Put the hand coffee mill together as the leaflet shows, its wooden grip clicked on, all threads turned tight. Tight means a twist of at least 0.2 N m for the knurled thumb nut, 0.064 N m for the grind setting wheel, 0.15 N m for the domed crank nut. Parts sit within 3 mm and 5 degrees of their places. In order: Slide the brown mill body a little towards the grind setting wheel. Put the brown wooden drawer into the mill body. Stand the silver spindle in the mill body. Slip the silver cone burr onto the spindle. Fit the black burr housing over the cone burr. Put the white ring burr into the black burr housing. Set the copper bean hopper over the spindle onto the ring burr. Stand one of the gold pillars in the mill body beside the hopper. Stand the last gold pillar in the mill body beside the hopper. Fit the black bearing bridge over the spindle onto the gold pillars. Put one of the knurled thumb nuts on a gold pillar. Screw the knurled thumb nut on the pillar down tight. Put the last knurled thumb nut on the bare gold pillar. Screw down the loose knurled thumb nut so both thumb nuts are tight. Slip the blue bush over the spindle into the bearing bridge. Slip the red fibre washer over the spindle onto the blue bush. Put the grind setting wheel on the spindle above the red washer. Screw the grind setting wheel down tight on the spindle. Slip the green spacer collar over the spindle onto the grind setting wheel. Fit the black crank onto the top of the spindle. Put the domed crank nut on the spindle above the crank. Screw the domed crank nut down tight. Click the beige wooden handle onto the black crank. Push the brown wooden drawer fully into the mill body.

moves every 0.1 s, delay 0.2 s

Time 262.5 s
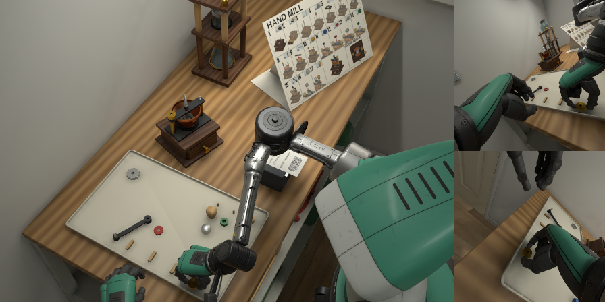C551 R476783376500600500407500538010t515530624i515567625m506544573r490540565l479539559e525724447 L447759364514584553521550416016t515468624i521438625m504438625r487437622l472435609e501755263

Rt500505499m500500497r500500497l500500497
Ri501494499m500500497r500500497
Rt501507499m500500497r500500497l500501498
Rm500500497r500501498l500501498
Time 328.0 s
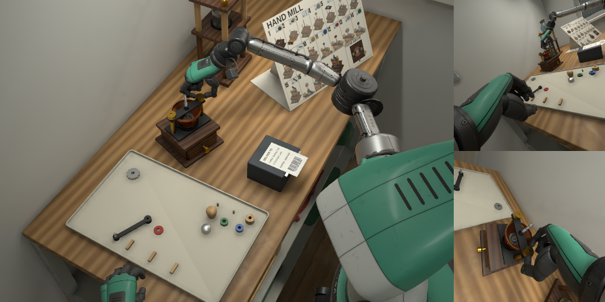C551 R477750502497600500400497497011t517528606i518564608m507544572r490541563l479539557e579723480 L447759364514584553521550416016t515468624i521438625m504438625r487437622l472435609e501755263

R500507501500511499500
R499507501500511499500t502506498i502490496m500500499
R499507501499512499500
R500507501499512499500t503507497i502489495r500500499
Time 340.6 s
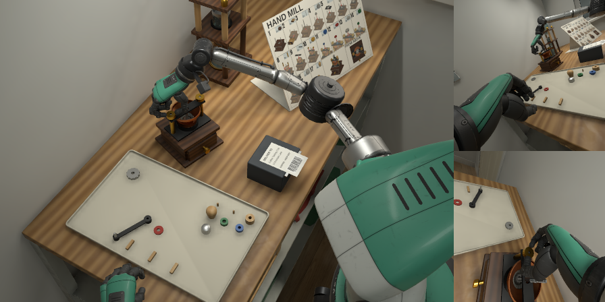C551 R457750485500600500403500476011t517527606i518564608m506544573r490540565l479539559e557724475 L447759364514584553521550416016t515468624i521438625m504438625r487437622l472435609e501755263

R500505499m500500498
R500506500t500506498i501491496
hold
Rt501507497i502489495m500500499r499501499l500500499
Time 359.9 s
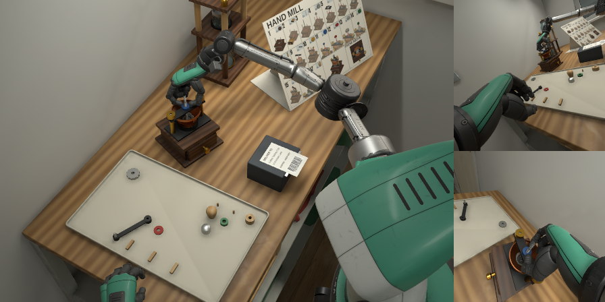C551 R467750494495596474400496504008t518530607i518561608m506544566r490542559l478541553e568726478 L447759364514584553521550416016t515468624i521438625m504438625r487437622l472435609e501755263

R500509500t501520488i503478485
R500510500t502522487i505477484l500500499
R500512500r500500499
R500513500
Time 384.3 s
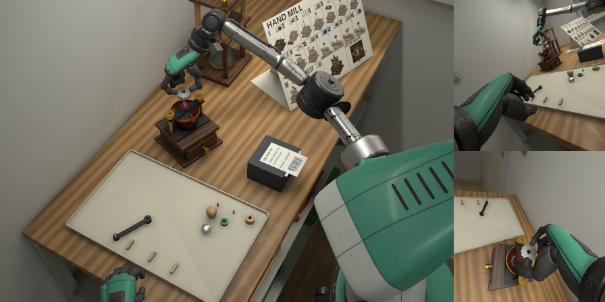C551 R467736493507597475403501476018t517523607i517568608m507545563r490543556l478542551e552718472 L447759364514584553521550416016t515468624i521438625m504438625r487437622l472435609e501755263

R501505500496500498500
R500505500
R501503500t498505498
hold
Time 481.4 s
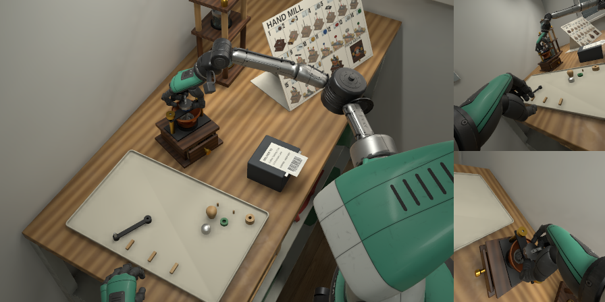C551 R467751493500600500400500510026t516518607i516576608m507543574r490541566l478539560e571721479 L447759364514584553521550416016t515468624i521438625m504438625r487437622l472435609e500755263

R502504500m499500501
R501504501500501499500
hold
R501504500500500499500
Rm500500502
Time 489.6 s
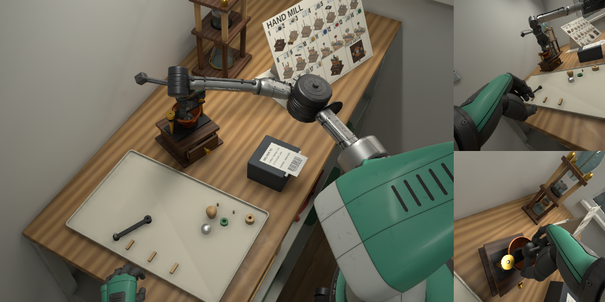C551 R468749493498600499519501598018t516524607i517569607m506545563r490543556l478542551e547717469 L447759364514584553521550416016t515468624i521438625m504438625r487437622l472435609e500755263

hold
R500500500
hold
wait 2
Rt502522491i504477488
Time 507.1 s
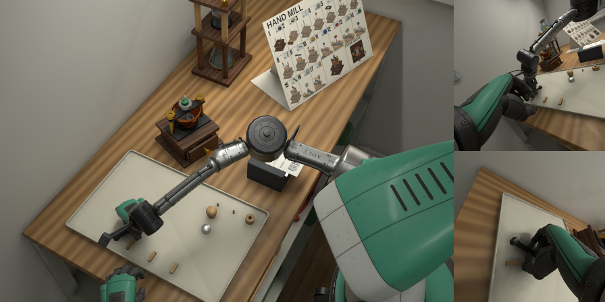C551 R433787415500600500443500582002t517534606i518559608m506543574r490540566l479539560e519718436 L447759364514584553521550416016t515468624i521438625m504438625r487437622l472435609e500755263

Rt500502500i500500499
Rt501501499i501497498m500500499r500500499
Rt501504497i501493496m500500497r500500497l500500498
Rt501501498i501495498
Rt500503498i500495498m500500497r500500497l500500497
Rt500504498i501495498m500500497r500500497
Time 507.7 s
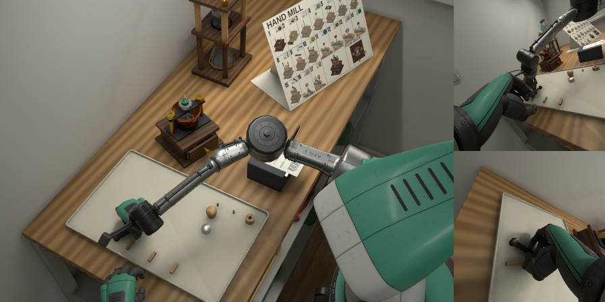C551 R433787415500600500443500582001t518534606i518557608m506544572r490540564l479539558e519718436 L447759364514584553521550416016t515468624i521438625m504438625r487437622l472435609e500755263

Rt500505498i501494498m500500497l501501498
Rt500506497m500500497r500501498l501501498
Rt500507497i501493497m500500497r500501498
R500498500t500508496i501492496r500501498l500501498
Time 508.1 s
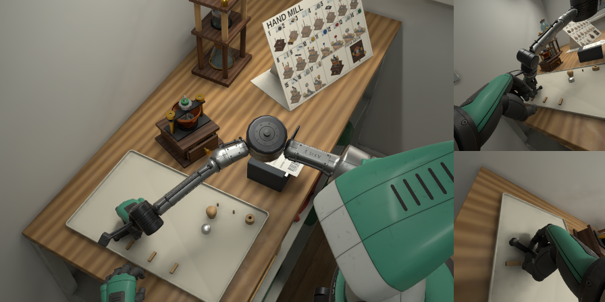C551 R433787415500600500443500582001t518534606i519557608m506544569r490540561l479539556e519718436 L447759364514584553521550416016t515468624i521438625m504438625r487437622l472435609e500755263

R501489501t501509496m500501498r500501498
R502478504t501510495i502491495m500501498r500501498l500501498
R505466515
R509460528500501500500t501511494i502490494m500500498r500501498l500501498e515479521
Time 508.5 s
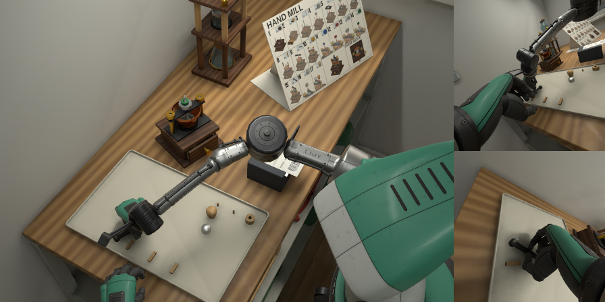C551 R433783416500600500443500582001t518534607i518557609m507545565r490542559l479541553e520716437 L447759364514584553521550416016t515468624i521438625m504438625r487437622l472435609e500755263

R513461540e519480527
R515466545500502500500e523482529
R515468547
R516470548500502499500
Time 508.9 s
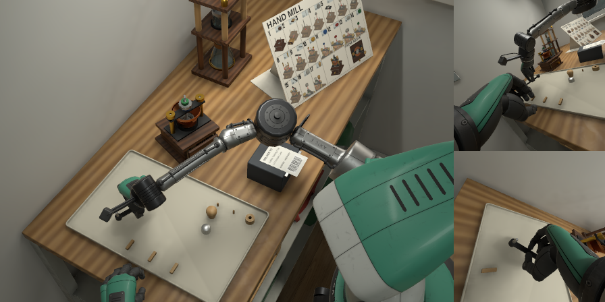C551 R438768430500600500445500583001t517534607i518557608m507545563r490543557l478542551e528708447 L447759364514584553521550416016t515468624i521438625m504438625r487437622l472435609e500755263

R516469548
R516468548
R515468547500501500500e525491519
R515469547501502500500e522491515
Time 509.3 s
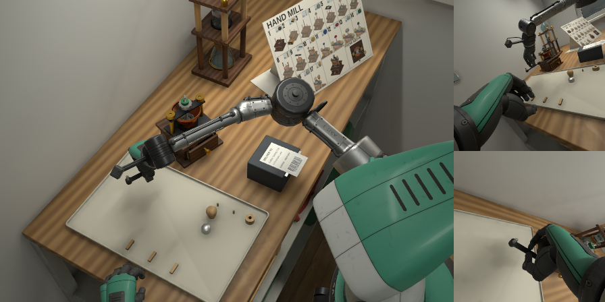C551 R444758447500600500446500584001t517534607i518557608m507544563r490543557l478542551e538705458 L447759364514583553521550416016t515468624i521438625m504438625r487437622l472435609e500755263

R516469547501502500500e522493514
R516469548500502499500e520495512
R516469548500502499500e518496510
R515471545e515497508
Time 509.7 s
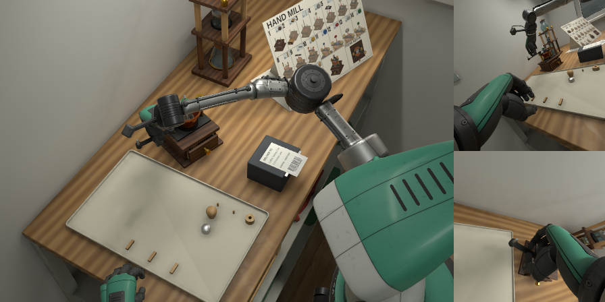C551 R451743469501600500448500585001t517534607i518557608m507544563r490543557l478542551e547702464 L447759364514584553521550416016t515468624i521438625m504438625r487437622l472435609e500755263

R513480537501501500500e512499507
R509491528500501500500e509501505
R505499516500501500500
R502504506
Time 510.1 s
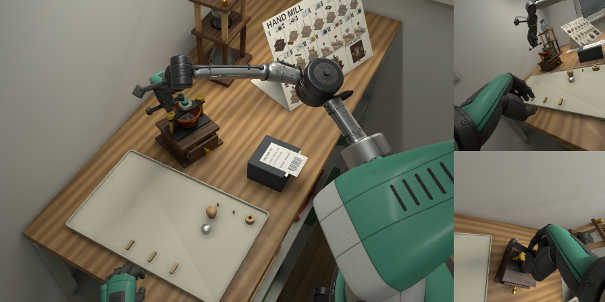C551 R456735485501600500449500586001t517534607i518557608m507544563r490543557l478542551e552702467 L447759364514584553521550416016t515468624i521438625m504438625r487437622l472435609e500755263

hold
R500501499
hold
hold
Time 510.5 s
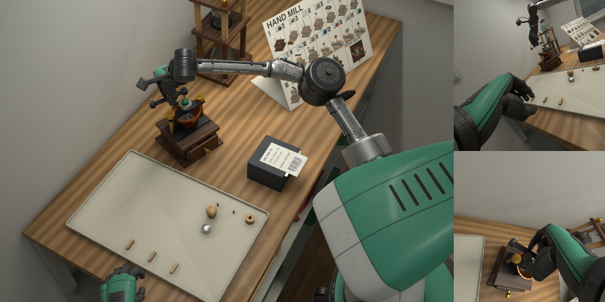C551 R457736486501600500450500586001t517534607i518557608m507544563r490543557l478542551e553702467 L447759364514584553521550416016t515468624i521438625m504438625r487437622l472435609e500756263

R501501501500500502500
R501502502501500504500
R501503503501499504500
R500504502500499504500
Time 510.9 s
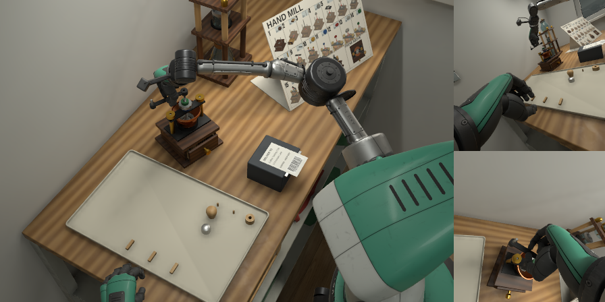C551 R457737487498600501450499587001t517534607i518557608m507544563r490543557l478542551e554703468 L447759364514584553521550416016t515468624i521438625m504438625r487437622l472435609e500756263

R500505501
R500505500
R501504500
R501504500
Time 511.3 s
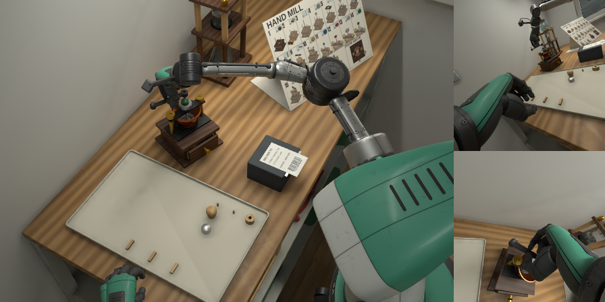C551 R456739487495600501449497586001t518534607i518557608m507544563r490543557l478542551e556704470 L447759364514584553521550416016t515468624i521438625m504438625r487437622l472435609e500756263

R501504501
R500502500
R500500500
hold
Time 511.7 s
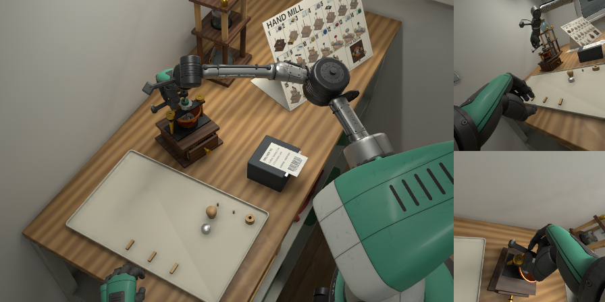C551 R457741487495600501449497586001t517534607i518557608m507544563r490543557l478542551e556705470 L447759364514584553521550416016t515468624i521438625m504438625r487437622l472435609e500756263

hold
R500497500
R500495500
R500494499
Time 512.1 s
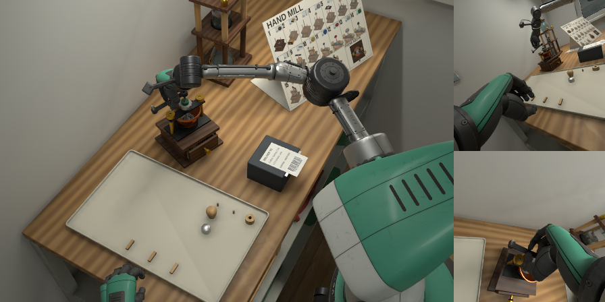C551 R457741487495600501449497586001t517534607i518557608m507544563r490543557l478542551e556705470 L447759364514584553521550416016t515468624i521438625m504438625r487437622l472435609e500756263

R501494500
R501495500
R501496500
R500498500
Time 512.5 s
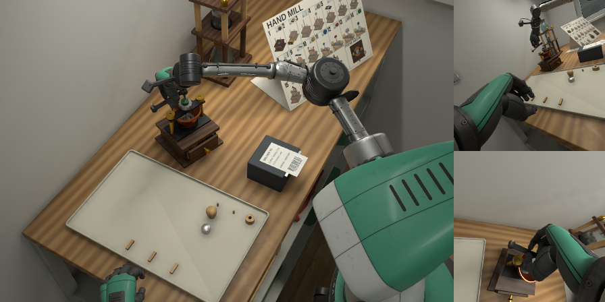C551 R457738487495600501449497586001t517534607i518557608m507544563r490543557l478542551e556704470 L447759364514584553521550416016t515468624i521438625m504438625r487437622l472435609e500756263

hold
hold
hold
R501499500498500503500
R501499500494500509500
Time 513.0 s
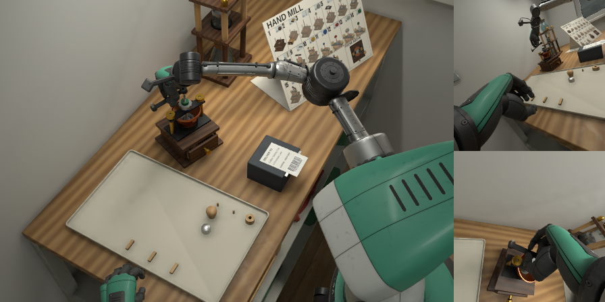C551 R456738487495600500449497586001t517534607i518557608m507544563r490543557l478542551e556704469 L447759364514584553521550416016t515468624i521438625m504438625r487437622l472435609e500756263

R502499500491501513500
R502499500491501512500
R502501500494500508500
R501503499497500504500
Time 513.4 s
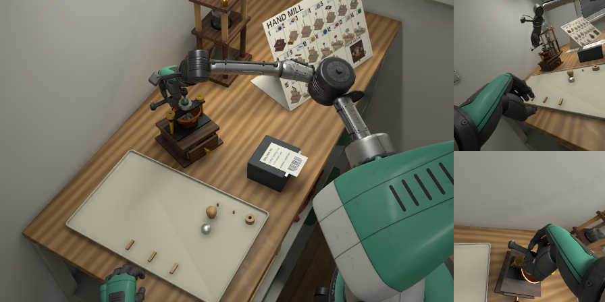C551 R456738487479597490451498587001t517534607i518557608m507544563r490543557l478542551e562707473 L447759364514584553521550416016t515468624i521438625m504438625r487437622l472435609e500756263

R500505499
R500505499
R500504500
hold
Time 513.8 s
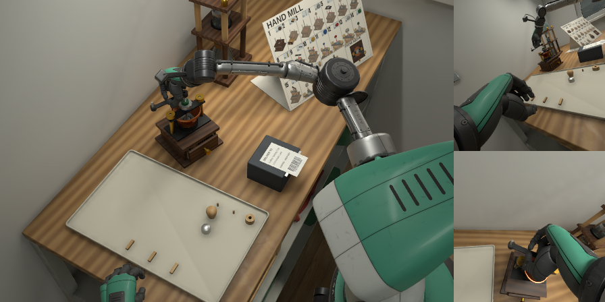C551 R456740487477597488451499587001t517534607i518557608m507544563r490543557l478542551e564709474 L447759364514584553521550416016t515468624i521438625m504438625r487437622l472435609e500756263

hold
hold
Rt500506497i501495497
Rt501500500i500499500
Rt500499500i500501500
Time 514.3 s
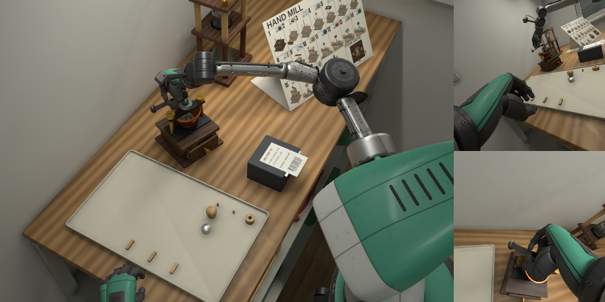C551 R456740487477597488451499587001t517534607i518557608m507544563r490543557l478542551e564709474 L447759364514584553521550416016t515468624i521438625m504438625r487437622l472435609e500756263

Rt500498500i500502500
Rt500497500i500505500m500500501r500500501l500500501
Rt500493501i499509499m500499505r500500503l500498503
Rt500496500m500498507r500500504l500499503
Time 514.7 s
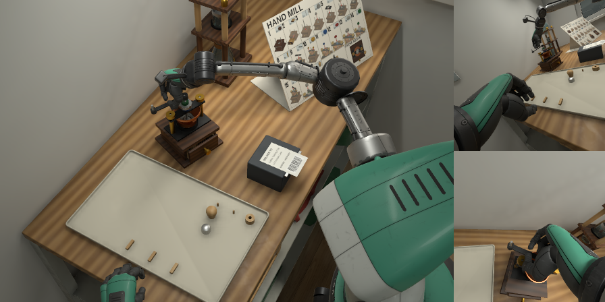C551 R456740487477597488451499587004t518532607i518559609m507544564r490543557l478542551e564709474 L447759364514584553521550416016t515468624i521438625m504438625r487437622l472435609e500756263

Rm500499507r499500504l501498505
Ri500501500m500500506r500497504l500500503
Rr500498504l500500503
Rr500498503l500500502
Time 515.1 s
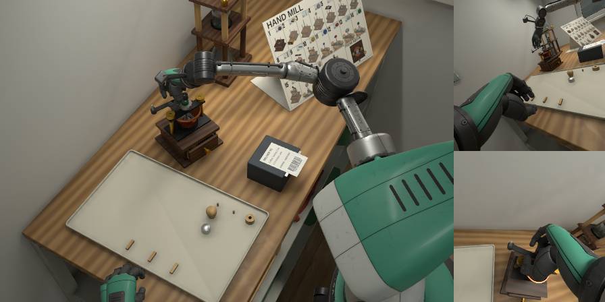C551 R456740487477597488451499587011t518528607i518566608m507543572r490542562l478540557e564709474 L447759364514584553521550416016t515468624i521438625m504438625r487437622l472435609e500756263

Rr500500502
Rr500500502
Rl501500501
hold
R501497500t500505500i500495500l500499501
R503491501501500499500e499493498
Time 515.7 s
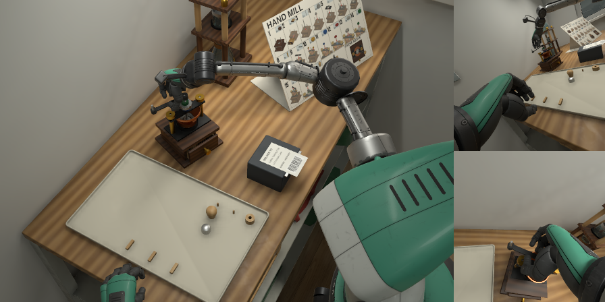C551 R456740487477597488451499587011t518528607i518566608m507543574r490540566l479540559e564709474 L447759364514584553521550416016t515468624i521438625m504438625r487437622l472435609e500756263

R507488503502500496500i501495500
R510491505503500494500t500502500i501496500
R512497507504501492500l501500500
R513499508505501491500t500502500i500499500
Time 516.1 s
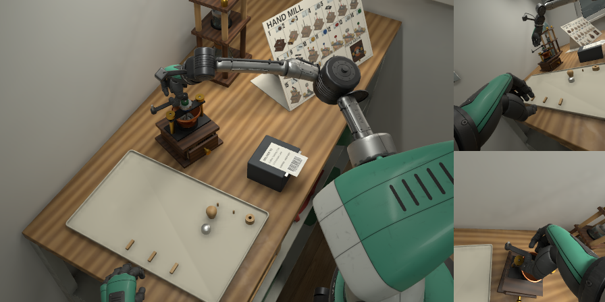C551 R459737488482598491450499587003t518533607i518560608m507543574r490540566l478539560e564707474 L447759364514584553521550416016t515468624i521438625m504438625r487437622l472435609e500755263

R513500507505501491500t500499499i500498499
R513500506504500492500t500503498i500496498m500500499r500500498l500500498
R512500506504500493500t500499500i500499500m500500501r500500499l500501500
R510499505503500494500t500503499i500497499m500500499r500500499l500500499
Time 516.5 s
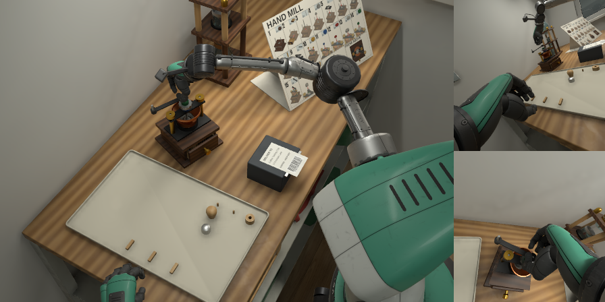C551 R464737491494600497451500587001t518534606i519557607m507543574r490540566l479539559e563706473 L447759364514584553521550416016t515468624i521438625m504438625r487437622l472435609e500756263

R506499503502500496500t500500501i500502501m500500501r500500501l500500501
hold
hold
hold
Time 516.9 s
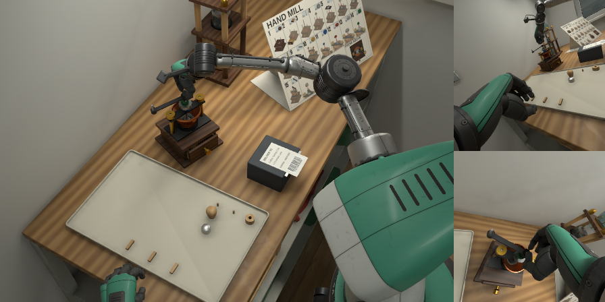C551 R467737493500600500451500587000t518536606i519558608m507543574r490540566l479539559e564705473 L447759364514584553521550416016t515468624i521438625m504438625r487437622l472435609e500756263

R500501500
R500503500
R500505500
R500506500
R501506500
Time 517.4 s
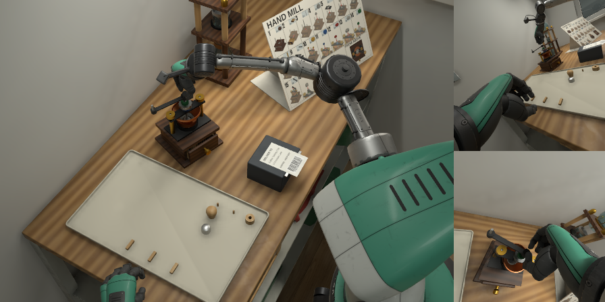C551 R467738493500600500451500587000t518535606i519558608m507543574r490540566l479539560e564706473 L447759364514584553521550416016t515468624i521438625m504438625r487437622l472435609e500756263

R501506500
R501506500
R500506500
R500506500
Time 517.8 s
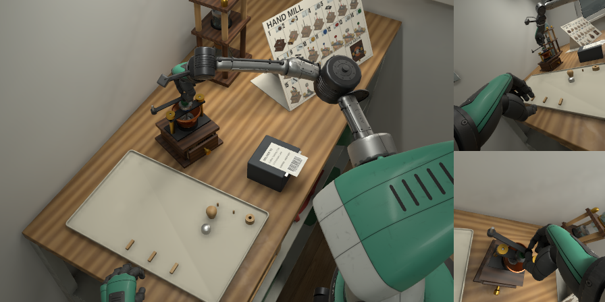C551 R468741492500600500451500587000t518536606i519558608m507543574r490540566l479539560e564707474 L447759364514584553521550416016t515468624i521438625m504438625r487437622l472435609e500755263

R500505500
R500505500
R500506500
Ri499501501
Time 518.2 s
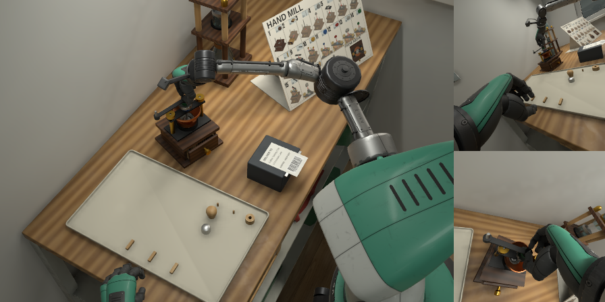C551 R468742493499600500451500587000t518536606i519558607m507543574r490540566l479539560e564707474 L447759364514584553521550416016t515468624i521438625m504438625r487437622l472435609e500755263

Rt500499501
hold
Rt500499502i499501502
R500498500t500498502
R500488500t500497502i499503502
R501478496500499499500t500491501i498509501e498490496
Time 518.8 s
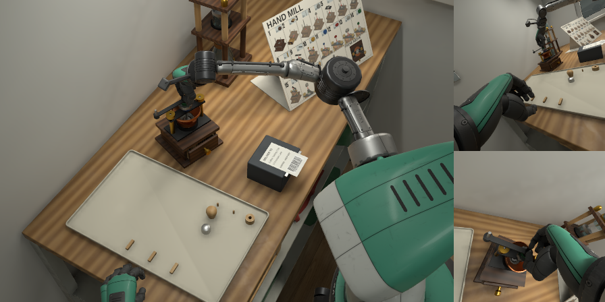C551 R468742492499600500451499587000t517536606i518558607m507543574r490540566l479539560e564707474 L447759364514584553521550416016t515468624i521438625m504438625r487437622l472435609e500756263

R503471489500497500500t500488501i499512499e501487496
R505480479500492500500t500488500i499511499
R506498471501486500500t499493500
R507514466500482499500t499497499
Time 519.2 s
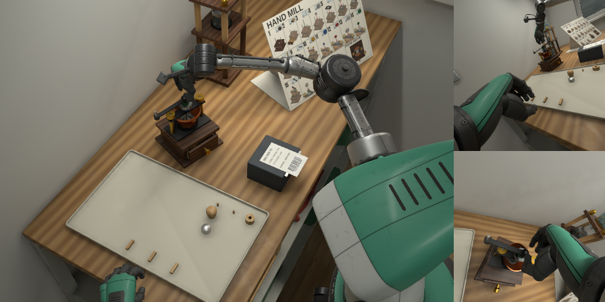C551 R468734490500600500449500586015t517526607i517569608m507543574r490540566l479539560e565704473 L447759364514584553521550416016t515468624i521438625m504438625r487437622l472435609e500755263

R508520464500481499500
R508521462500481500500
R508521460500481500500
R508522460499481499500e510507504
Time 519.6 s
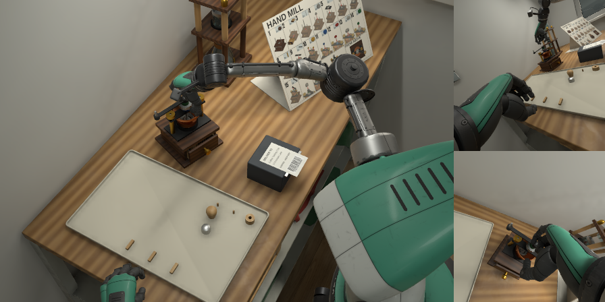C551 R471739476500600501429499570022t516521607i517573608m507543574r490540566l479539560e571708476 L447759364514584553521550416016t515468624i521438625m504438625r487437622l472435609e500755263

R508521461499480499500
R508521461499481500500
R508522461500481500500
R508522461500481500500
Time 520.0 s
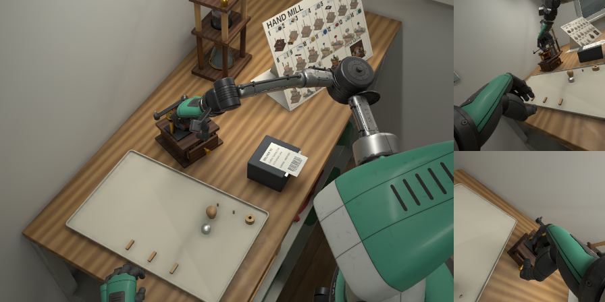C551 R474749457500600501411500546022t516521607i517573608m507543574r490540566l479539560e574712478 L447759364514584553521550416016t515468624i521438625m504438625r487437622l472435609e500755263

R508521461500481499500
R508521461499481499500
R508521460499481500500e499501500
R508522460499481500500
